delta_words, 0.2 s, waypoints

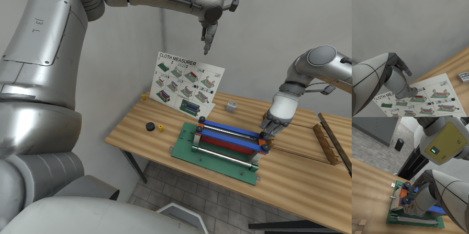R 356 382 277, 0 100 0, -60 0 -80, 24, tips 14 23 134, 16 79 135, 7 47 80, -11 43 71. L 149 202 621, 0 100 0, -35 0 -94, 24, tips 14 -23 134, 16 -79 136, 7 -47 80, -11 -43 71. Base. Camera 543, 0 73 68, 100 0 0

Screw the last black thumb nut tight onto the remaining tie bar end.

R left 1 down 3 away 1 ccw 5 open 1t500501500i500499500m499500500r500501500 L right 0 close 1t500500500i500500499m500500500r500500500 B500500500
